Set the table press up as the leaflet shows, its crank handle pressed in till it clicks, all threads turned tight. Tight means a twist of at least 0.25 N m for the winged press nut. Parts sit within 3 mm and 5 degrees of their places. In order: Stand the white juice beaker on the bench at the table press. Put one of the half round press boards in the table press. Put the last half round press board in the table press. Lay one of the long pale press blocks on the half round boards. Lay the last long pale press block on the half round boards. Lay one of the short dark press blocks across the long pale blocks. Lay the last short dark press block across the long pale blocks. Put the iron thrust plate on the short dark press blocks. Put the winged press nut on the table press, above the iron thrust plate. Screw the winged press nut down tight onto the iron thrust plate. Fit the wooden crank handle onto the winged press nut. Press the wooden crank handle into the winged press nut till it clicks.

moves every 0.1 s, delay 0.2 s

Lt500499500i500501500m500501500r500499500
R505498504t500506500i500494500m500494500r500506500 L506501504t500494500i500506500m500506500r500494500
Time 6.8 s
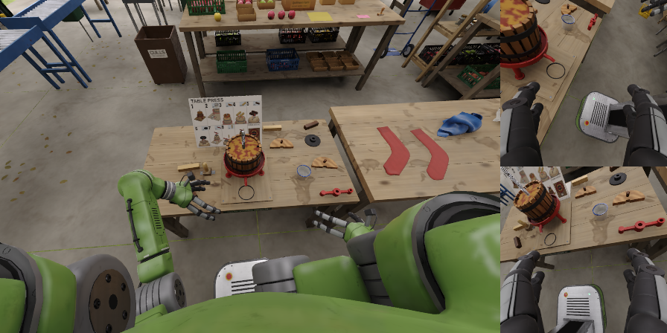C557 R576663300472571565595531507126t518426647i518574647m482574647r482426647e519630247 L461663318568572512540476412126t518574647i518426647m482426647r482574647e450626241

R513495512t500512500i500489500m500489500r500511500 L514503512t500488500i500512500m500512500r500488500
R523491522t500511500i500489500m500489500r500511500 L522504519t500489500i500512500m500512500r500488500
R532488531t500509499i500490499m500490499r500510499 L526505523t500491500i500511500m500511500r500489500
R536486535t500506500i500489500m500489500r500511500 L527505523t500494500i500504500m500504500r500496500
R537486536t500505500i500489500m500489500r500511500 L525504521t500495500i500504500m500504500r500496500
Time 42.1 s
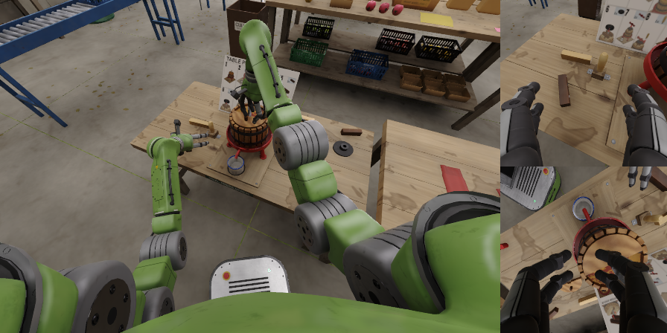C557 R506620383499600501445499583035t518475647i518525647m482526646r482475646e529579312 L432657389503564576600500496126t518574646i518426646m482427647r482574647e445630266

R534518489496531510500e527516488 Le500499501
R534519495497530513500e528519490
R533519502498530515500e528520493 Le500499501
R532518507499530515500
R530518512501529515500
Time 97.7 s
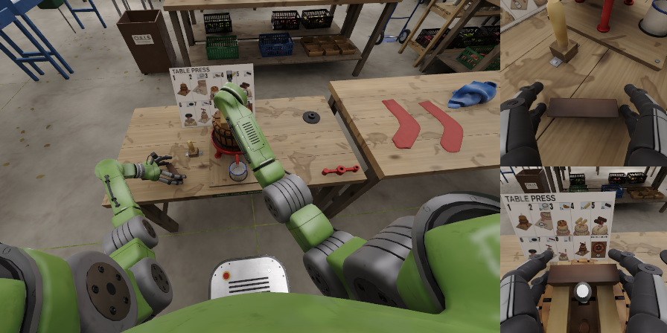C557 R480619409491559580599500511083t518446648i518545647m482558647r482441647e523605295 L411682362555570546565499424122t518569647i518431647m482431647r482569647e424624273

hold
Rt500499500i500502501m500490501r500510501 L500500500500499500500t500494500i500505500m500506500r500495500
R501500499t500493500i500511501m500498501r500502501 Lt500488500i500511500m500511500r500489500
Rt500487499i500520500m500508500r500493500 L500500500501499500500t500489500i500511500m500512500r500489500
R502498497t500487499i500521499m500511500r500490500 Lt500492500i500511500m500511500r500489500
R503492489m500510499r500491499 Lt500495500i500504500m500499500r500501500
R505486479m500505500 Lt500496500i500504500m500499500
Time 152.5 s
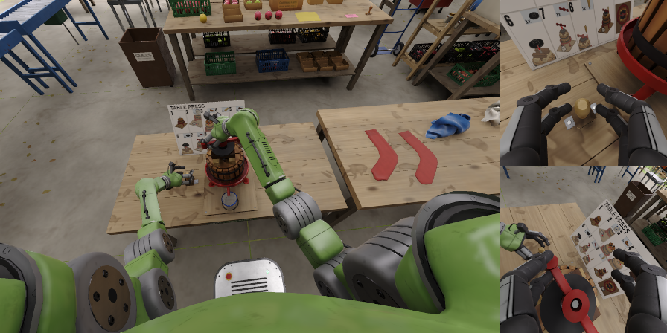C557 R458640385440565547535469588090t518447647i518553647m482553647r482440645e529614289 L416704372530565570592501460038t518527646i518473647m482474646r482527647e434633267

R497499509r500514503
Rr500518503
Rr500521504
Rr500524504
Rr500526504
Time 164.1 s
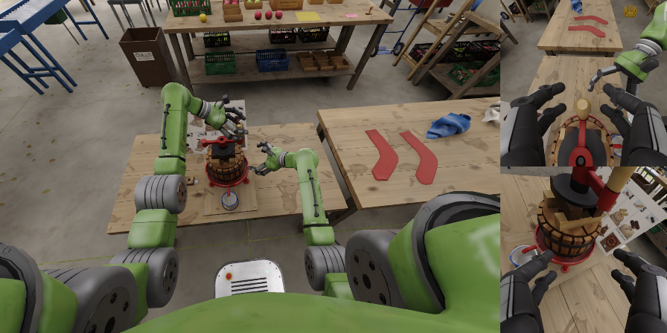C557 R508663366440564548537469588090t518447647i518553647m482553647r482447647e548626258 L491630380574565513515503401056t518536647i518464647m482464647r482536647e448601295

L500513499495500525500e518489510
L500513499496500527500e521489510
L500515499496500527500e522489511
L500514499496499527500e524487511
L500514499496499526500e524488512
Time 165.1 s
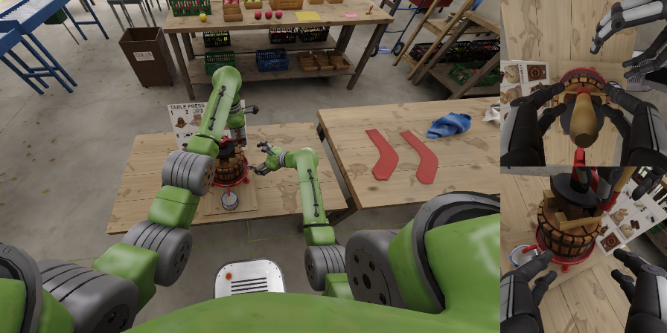C557 R508662365440564548537469588090t518447647i518553647m482553647r482447647e548625258 L488644380505600500514499401056t518536647i518464647m482464647r482536647e467590305

L499510498
L499509498
L499507499
L499507499
L499509499
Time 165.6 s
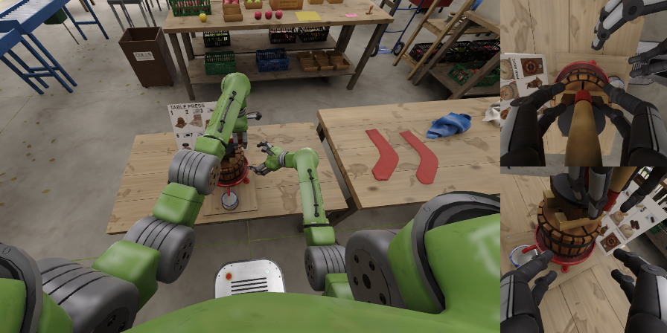C557 R508662366440564548537469588090t518447647i518553647m482553647r482447647e548625258 L488649380500600500514500401056t518536647i518464647m482464647r482536647e468592306

L499511498
L499513498
L498515498
L498516497
hold
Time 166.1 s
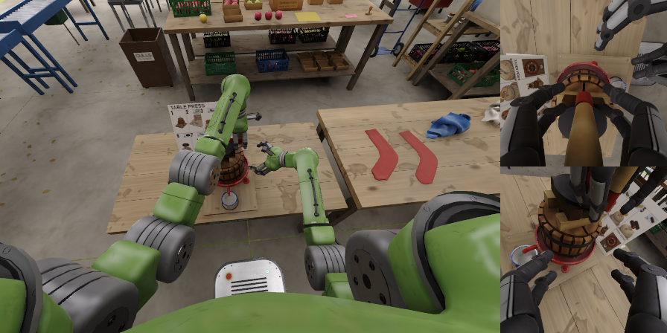C557 R508662366440564548537469588090t518447647i518553647m482553647r482447647e548626260 L488650381501600501514501401056t518536647i518464647m482464647r482536647e468593307

hold
L503498498t500498500i500502500m500502500r500498500
L506481498t500492500i500507500m500507500r500492500
L509466500t500488500i500512500m500512500r500488500
L509459500t500488500i500512500m500512500r500487500
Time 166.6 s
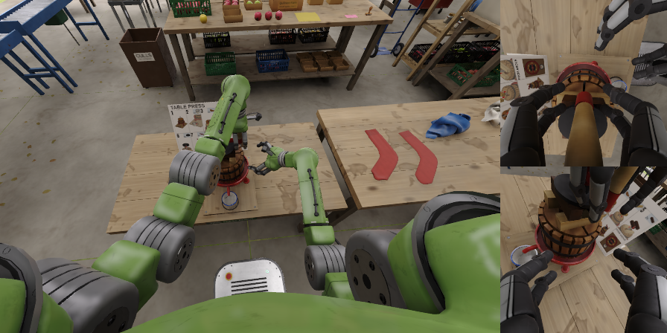C557 R508662366440564548537469588090t518447647i518553647m482553647r482447647e548625259 L489649381501600500514500401054t518535647i518465647m482465647r482535647e469591307

L507467497t500487500i500512500m500512500r500487500
L504478496t500498499i500503499m500503499r500497499
L501489498t500495498i500506498m500506498r500494498
Lt500496500i500504500m500504500r500496500
L499498500t500497501m500499501
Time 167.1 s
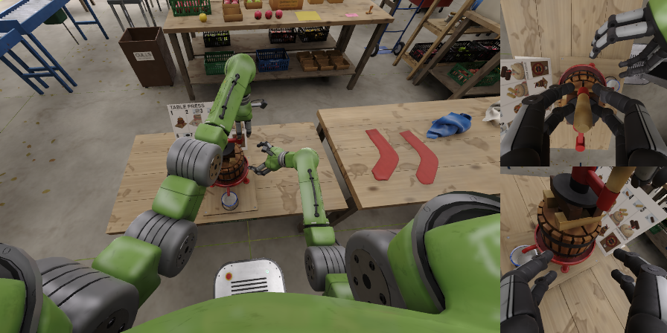C557 R508662366440564548537469588090t518447647i518553647m482553647r482447647e548625258 L493634380500600500514500401025t518520646i518479646m482479646r482520647e470582307

L499497499t500498501i500503501r500501501
L499495498t500499499i500502499m500504499r500496498
L499495498i500503498m500506498r500494497
Lt500497499i500504499m500508498r500492498
hold
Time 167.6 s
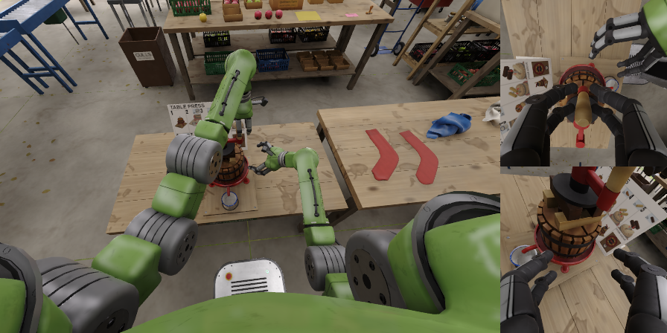C557 R508662365440564548537469588090t518447647i518553647m482553647r482447647e548625258 L493633380501600500514500401015t518516646i518484646m482480647r482519647e470581307

Li500502500
Lr500493498
Lm500506498
Lt500506501i500494501m500500499r500499499
Lt500515502i500484502m500491500r500509500
Lt500521501i500478501m500484500r500516499
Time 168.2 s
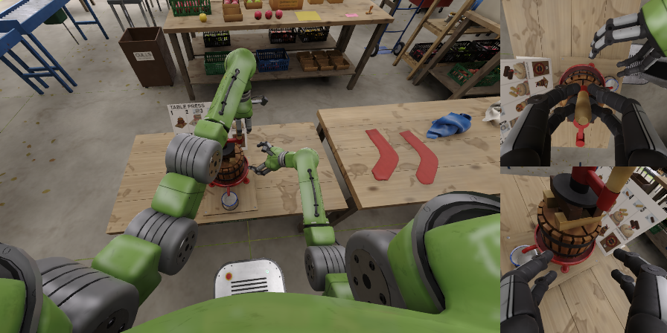C557 R508662365440564548537469588090t518447647i518553647m482553647r482447647e548625258 L493632380501600500514500401012t518514646i518486645m482481647r482519647e470581307

Lt500517500m500485500r500516499
L500500498r500511500
Lr500505500
Li500498500
hold
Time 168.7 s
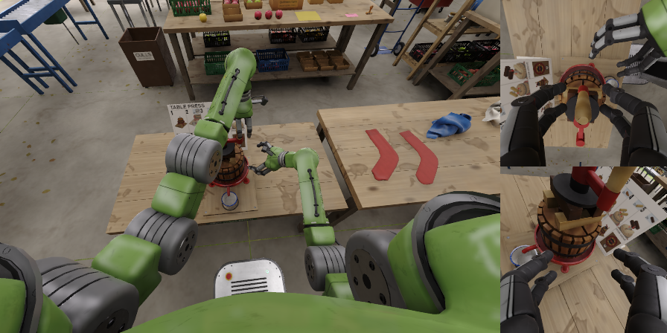C557 R508662366440564548537469588090t518447647i518553647m482553647r482447647e548625258 L493632380501600500514500401056t518536647i518465646m482464646r482536647e470581307

hold
L499497498
L499487498e501495502
L499475499500499499500e499491502
L498463499502495492500e492489500
Re500503502 L497458496503490484500e482491493
Re500503502 L495466481504488479500e476505477
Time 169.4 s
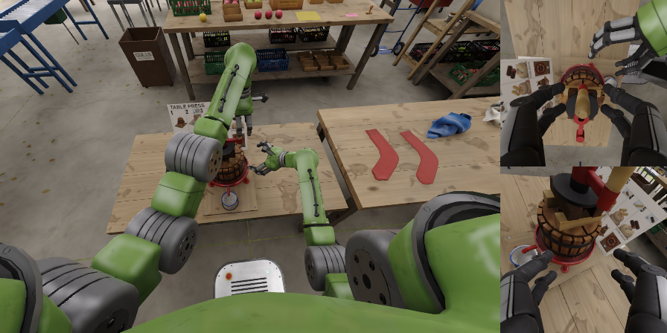C557 R508662365440564548537469588090t518447647i518553647m482553647r482447647e548625258 L493626380502600500515500401056t518536647i518464647m482464646r482536647e469578307

L494480465505488479500
L494492456506488480500
L495500454506489481500
L495504455506490481500
L496506455507490481500
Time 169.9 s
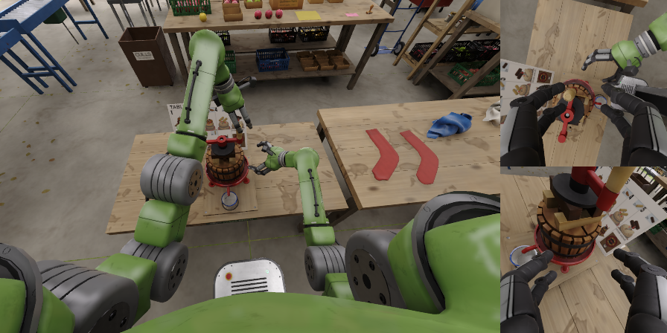C557 R508662365440564548536469588090t518447647i518553647m482553647r482447647e548626258 L492613368534593514535501406056t518536647i518464647m482464646r482536647e458588286

L496507454508489481500
L496509451509488481500
L496507453509489482500
L497506459508491485500
L499504471506494490500
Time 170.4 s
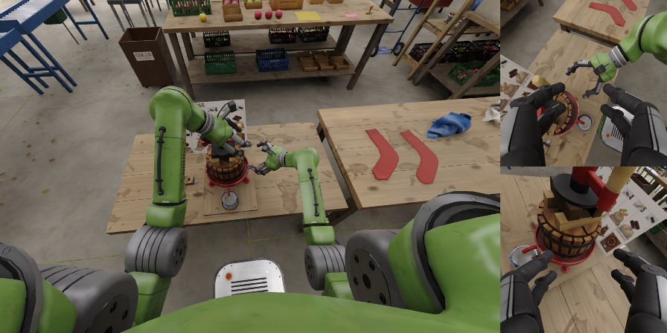C557 R508662366440564548536469588090t518447647i518553647m482553647r482447647e548626259 L491616346556574537554501416056t518536647i518464647m482464646r482536647e451610253

L500503486
hold
hold
hold
hold
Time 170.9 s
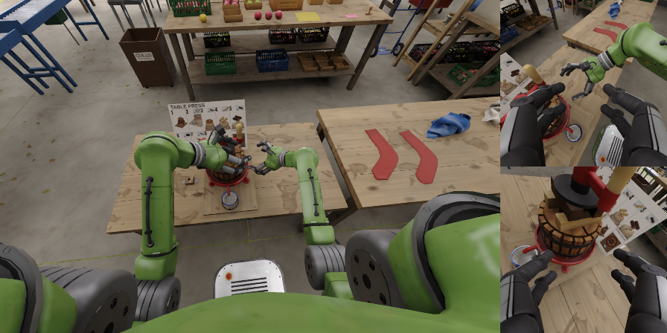C557 R508662366440564548537469588090t518447647i518553647m482553647r482447647e548626259 L490617337561564546560500420056t518536647i518464647m482464646r482536647e450614242

hold
hold
hold
hold
hold
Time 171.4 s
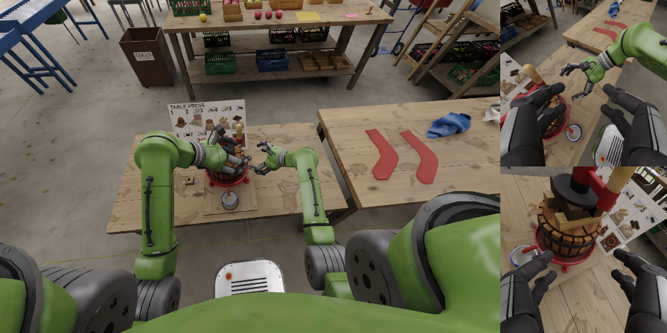C557 R508662366440564548537469588090t518447647i518553647m482553647r482447647e548626259 L490617337561564546559500420056t518536647i518464647m482464646r482536647e450614242

hold
hold
hold
L500500499
hold
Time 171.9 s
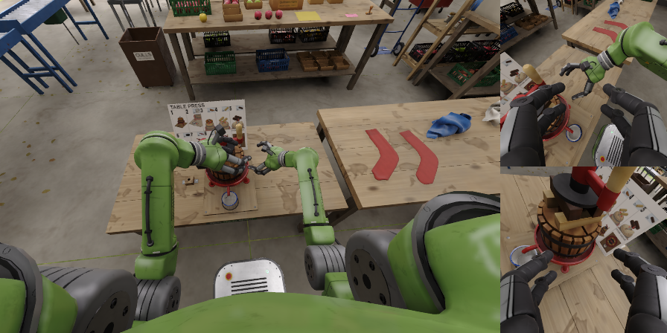C557 R508662366440564548537469588090t518447647i518553647m482553647r482447647e548626259 L490617337561564546559500420056t518536647i518464647m482464646r482536647e450614241

hold
hold
hold
hold
hold
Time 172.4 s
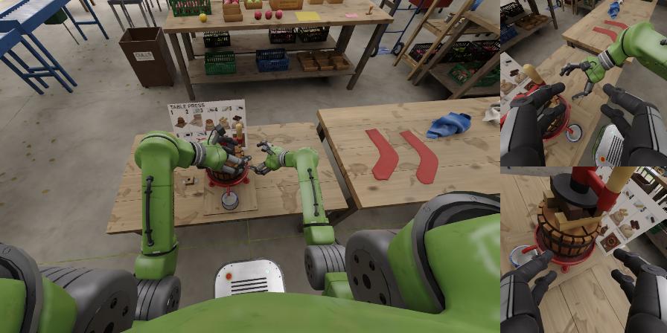C557 R508662366440564548537469588090t518447647i518553647m482553647r482447647e548626259 L490617337561564546559500420056t518536647i518464647m482464646r482536647e450614241

done
